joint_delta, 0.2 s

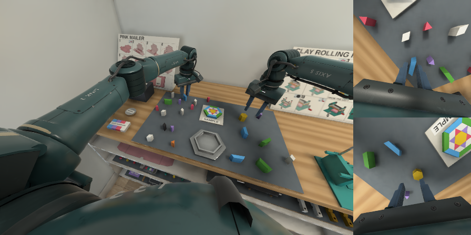R joints 99 24 -103 64 -78 85 -113, 585 -163 75, 0 0 -100, 46 89 0, 39. L joints 90 9 -93 31 -90 87 -112, 652 167 44, 3 3 -100, -72 69 0, 24. Torso joints 307. Base. Camera 106 26 418, 67 23 -70, 33 -95 0

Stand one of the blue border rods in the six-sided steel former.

L498501500502499497501500 B500500500
